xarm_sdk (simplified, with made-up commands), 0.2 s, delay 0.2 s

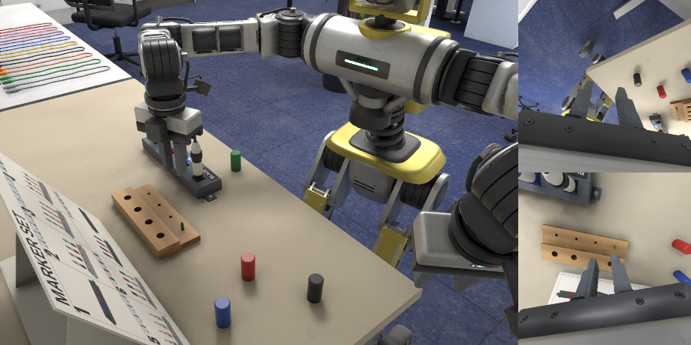R 457 -175 148, -1 0 -100, -25 97 0, 20. L 453 322 210, -31 -22 -93, 58 -82 0, 35. Base. Camera 854 387 601, -62 -54 -57, -66 75 1
right.set_servo_cartesian([457.2, -174.6, 148.0, -179.9, -0.5, -165.4])
right.set_gripper_position(157)
left.set_servo_cartesian([452.9, 322.4, 209.7, 179.9, 22.3, 35.1])
left.set_gripper_position(274)
base.move(0.0, 0.0, 0.0)

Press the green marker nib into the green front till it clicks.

right.set_servo_cartesian([473.3, -150.8, 74.4, -180.0, -0.1, -165.4])
left.set_servo_cartesian([452.7, 322.1, 210.0, 179.9, 22.4, 35.1])
base.move(0.1, -0.1, 0.0)
